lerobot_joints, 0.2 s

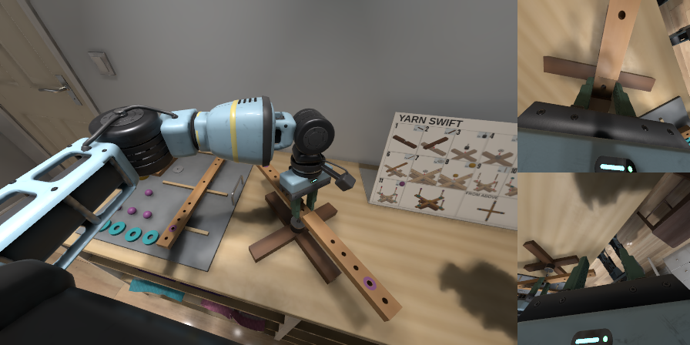R joints 119 76 -72 106 116 -112 -96, 390 -393 229, -22 24 -94, -72 -70 -1, 56. L joints 120 11 -91 86 101 -85 -63, 478 -28 119, -12 -11 -99, -67 74 0, 36. Torso joints 399. Base. Head 14 43. Camera 197 20 489, 71 17 -68, 24 -97 0
{"right_j1.pos": 119.2, "right_j2.pos": 76.0, "right_j3.pos": -72.0, "right_j4.pos": 106.1, "right_j5.pos": 116.4, "right_j6.pos": -111.7, "right_j7.pos": -95.8, "right_grip.pos": 51, "left_j1.pos": 119.8, "left_j2.pos": 10.9, "left_j3.pos": -90.8, "left_j4.pos": 86.4, "left_j5.pos": 100.7, "left_j6.pos": -85.3, "left_j7.pos": -62.5, "left_grip.pos": 33, "t1.pos": 399.3, "forward.pos": 0.0, "left.pos": 0.0, "turn_left.pos": 0.0, "pan.pos": 13.8, "tilt.pos": 42.9}

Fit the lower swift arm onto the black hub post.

{"right_j1.pos": 119.2, "right_j2.pos": 75.9, "right_j3.pos": -72.0, "right_j4.pos": 106.1, "right_j5.pos": 116.4, "right_j6.pos": -111.7, "right_j7.pos": -95.8, "right_grip.pos": 51, "left_j1.pos": 119.2, "left_j2.pos": 11.2, "left_j3.pos": -91.0, "left_j4.pos": 86.7, "left_j5.pos": 100.1, "left_j6.pos": -84.5, "left_j7.pos": -62.2, "left_grip.pos": 0, "t1.pos": 399.3, "forward.pos": 0.0, "left.pos": -0.2, "turn_left.pos": 0.0, "pan.pos": 13.6, "tilt.pos": 42.8}
